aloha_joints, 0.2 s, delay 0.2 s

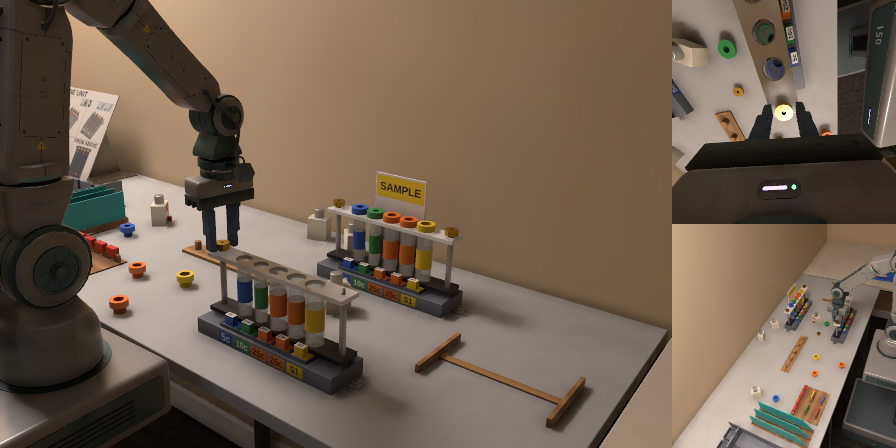R joints 4 2 0 133 0 45 97, 383 -21 165, 0 0 -100, -98 18 0, 33. Torso joints 541. Base. Camera -361 -819 582, 76 56 -33, 60 -80 2
[0.065, 0.035, 0.004, 2.324, -0.005, 0.786, 1.691, 0.30, 0.541, 0.000, 0.000, 0.000]

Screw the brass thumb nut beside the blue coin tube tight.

[0.082, 0.033, 0.024, 2.327, -0.008, 0.781, 0.862, 0.30, 0.541, 0.000, 0.000, 0.000]
